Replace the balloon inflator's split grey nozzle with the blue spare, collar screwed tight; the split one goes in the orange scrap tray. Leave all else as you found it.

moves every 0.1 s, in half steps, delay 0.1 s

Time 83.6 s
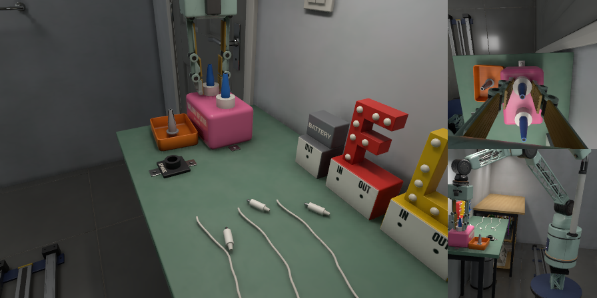C531 R493565433501600500596499528044e447444329

hold
hold
hold
hold
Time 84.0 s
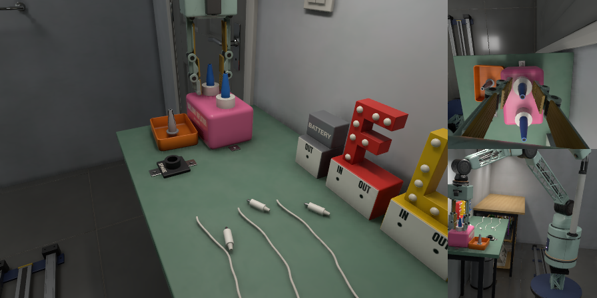C531 R492564433500600500596500528055e447444329

R500500500500486500500
R500500500500468500500
R500500500500446500500
R500500500500430500500
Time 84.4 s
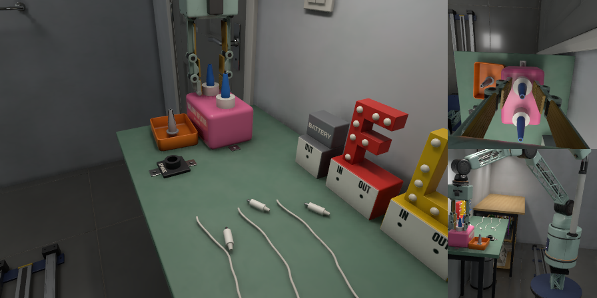C531 R493565433500600500592500538055e447444329

R500500500500424500500
R500500500500422500500
R500500500500422500500
R500500500500422500500
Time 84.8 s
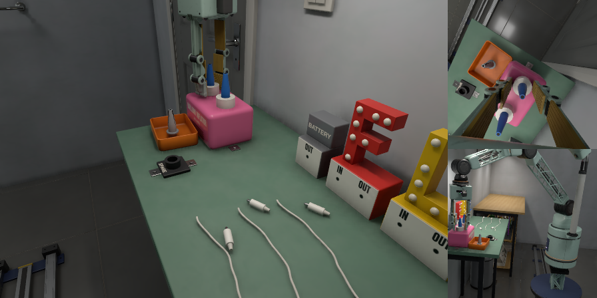C531 R493565433500600500559500580055e447444329

R500500500500422500500
R500500500500422500500
R500500500500422500500
R500500500500422500500
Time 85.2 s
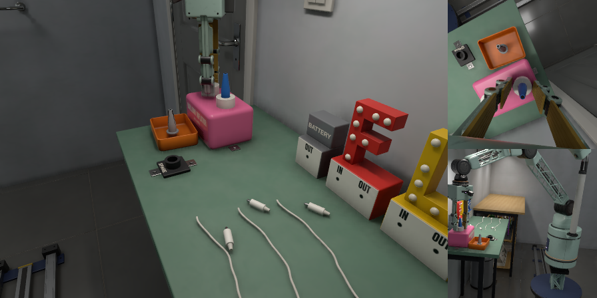C531 R493565433500600500505500600055e447445330

R500500500500422500500
R500500500500422500500
R500500500500422500500
R500500500500422500500
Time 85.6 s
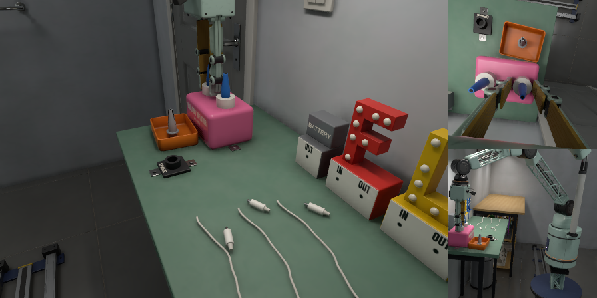C531 R492565433500600500444500583055e447445330

R500500500500422500500
R500500500500422500500
R500500500500422500500
R500500500500422500500
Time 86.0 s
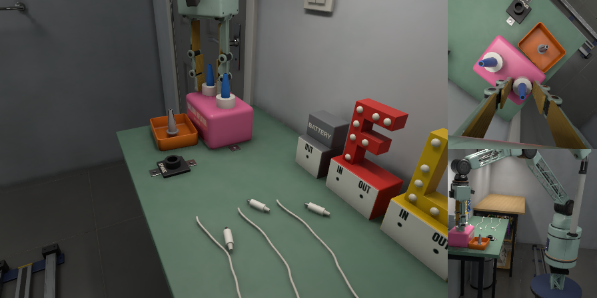C531 R492565433500600500411500545055e447445330

R500500500500422500500
R500500500500422500500
R500500500500422500500
R500498500500422500500
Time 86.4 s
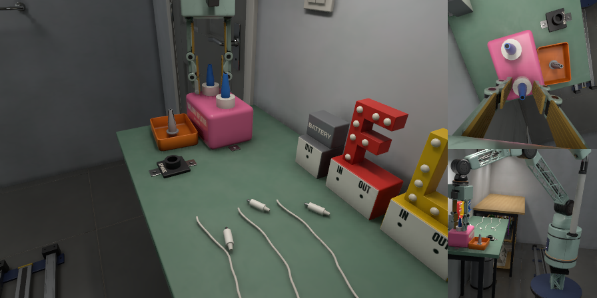C531 R492565433500600500401500488055e447445330

R500500500500422500500
R500500500500422500500
R500500500500422500500
R500500500500422500500
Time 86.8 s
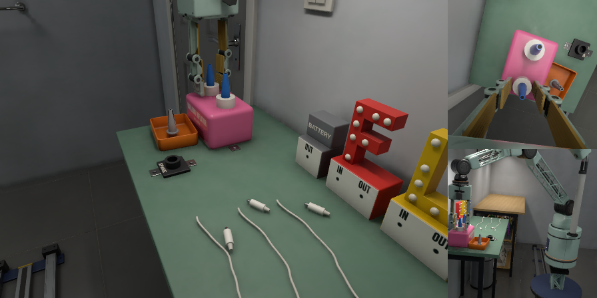C531 R492565433500600500424500436055e447445330

R500500500500424500500
R500500500500424500500
R500500500500422500500
R500500500500422500500
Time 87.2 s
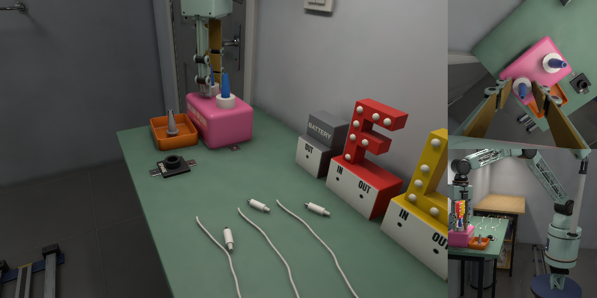C531 R492565433500600500471500404055e447445330

R500500500500436500500
R500500500500452500481
R500500500500472500500
hold
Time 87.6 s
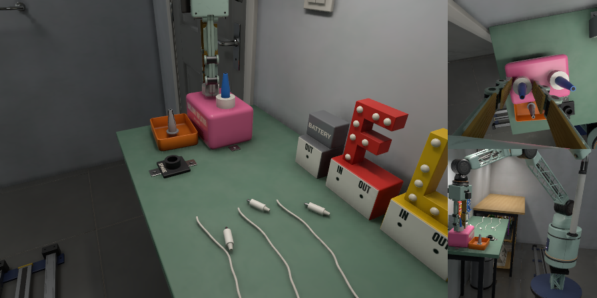C531 R492564433500600500519500402055e447445330

hold
hold
hold
hold
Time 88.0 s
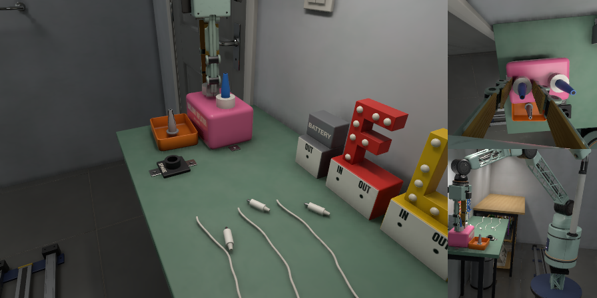C531 R492565433500600500523500403050e447445330

hold
hold
R500500500500514500500
R500500500500532500500
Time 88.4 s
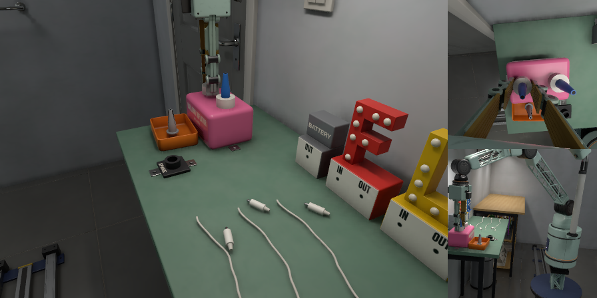C531 R492565433500600499522499402044e447445330

R500500500502554500500
R500500500502570500500
R500500500502576500500
R500500500502578500500
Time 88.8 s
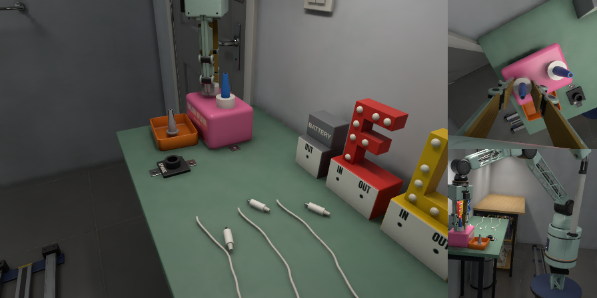C531 R492565433500600499479499402044e447445330

R500500500502578500500
R500500500502578500500
R500500500500578500500
R500500500500580500500
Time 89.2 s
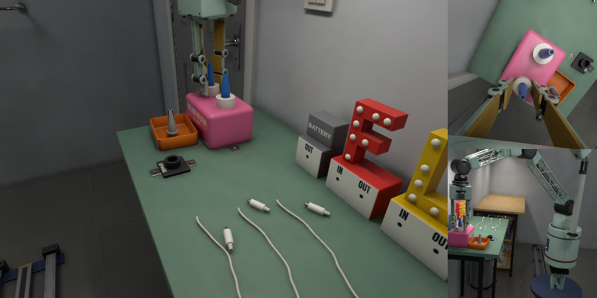C531 R493565433500600499429499429044e447445330

R500500498500578500500
R500500498500578498500
R500500498500580498500
R500500500500578498500
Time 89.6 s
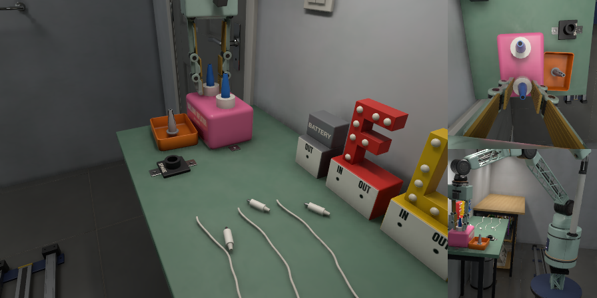C531 R493565433499600500402499480044e447445330

R500500500500578498500
R500500500500578498500
R500500498500578498500
R500500498500580498500
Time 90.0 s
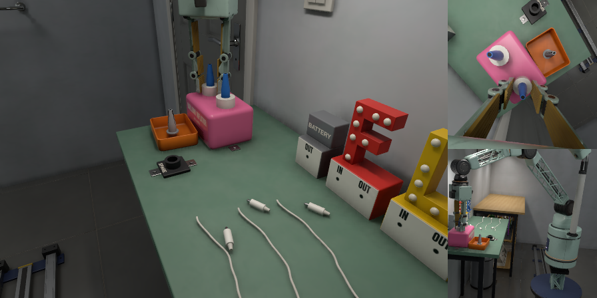C531 R493565433499600500407499537044e448445330

R500500500500580498500
R498500500500578500500
R498500500498578500500
R500500500498578500500
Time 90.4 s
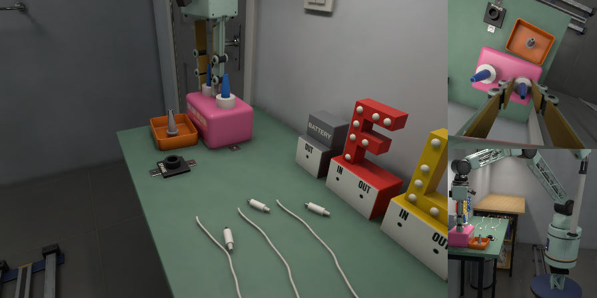C531 R493565433500600501443499582044e447444329

R500500500498580500500
R500500500498580500500
R498500500498578500500
R498500500498578500500
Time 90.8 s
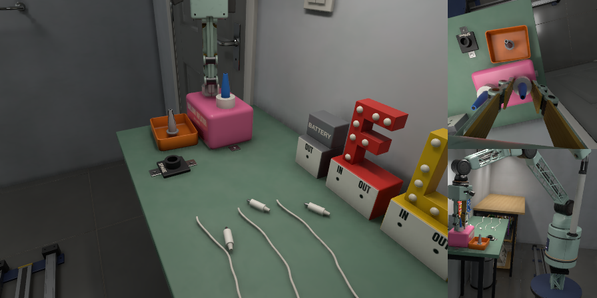C531 R493565433500600501499499600044e447444329

R498500500498578500500
R500500500498580500500
R500500500498580500500
R500500500500578500500
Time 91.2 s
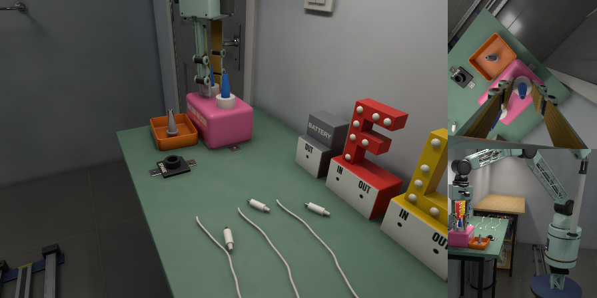C531 R493565433500600500554499584044e447444329

R498500500500566500500
R500500500500548500500
R500500500500530500500
hold
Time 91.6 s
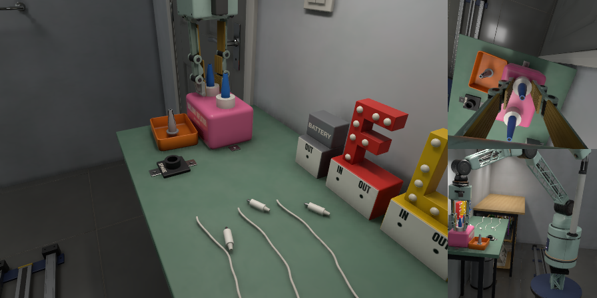C531 R492565433500600500584500555044e447445330

hold
R500500500500504500516
hold
hold
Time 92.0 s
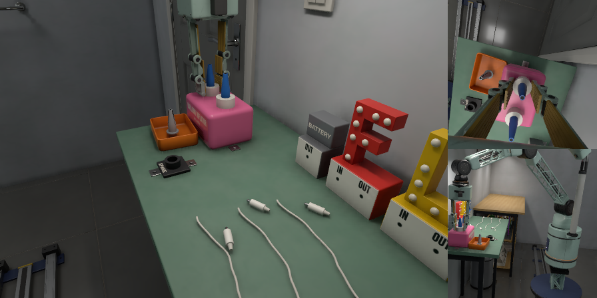C531 R492565433500600500585500553044e447444330

hold
R500498500
R500484500
R500466500
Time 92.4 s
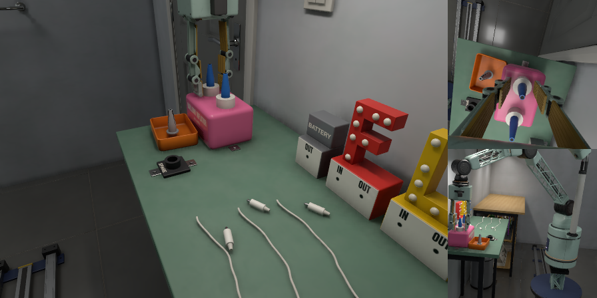C531 R493565433500600500586500552060e447444330

R500446500
R500436500500500500530
R498430496
R497432492
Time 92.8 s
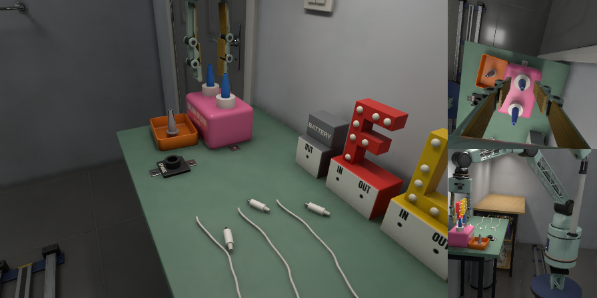C531 R492553433501600501586499552062e446442327

R490446477
R481466457
R469480432
R460488413
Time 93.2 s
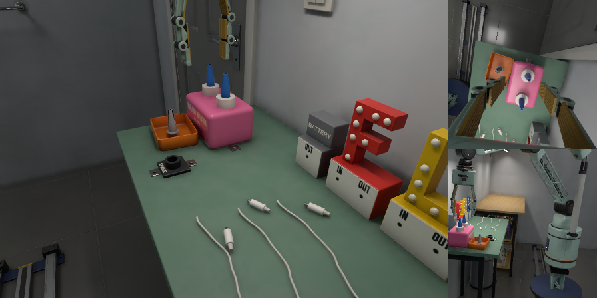C531 R490543426501600501586499552090e443435321

R458492409
R460492413498498502500
R469496432
R479496454
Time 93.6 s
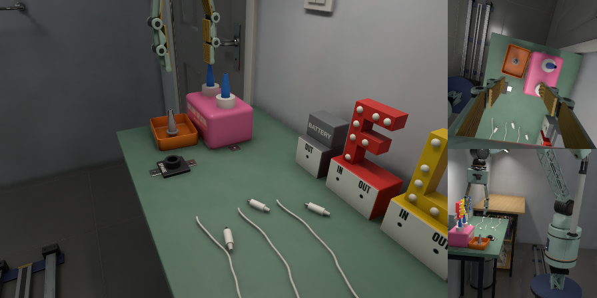C531 R481542408501600502585498552090e436419306

R490500477
hold
hold
hold
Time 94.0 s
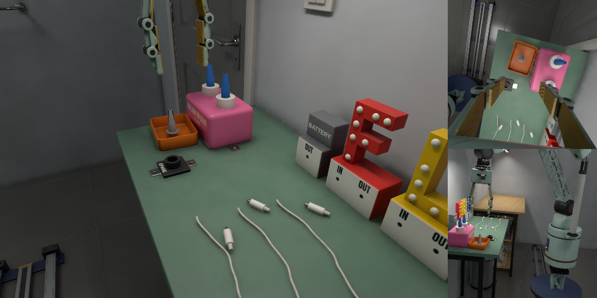C531 R479541403500600501585499552090e434415301

R500500500
hold
hold
hold
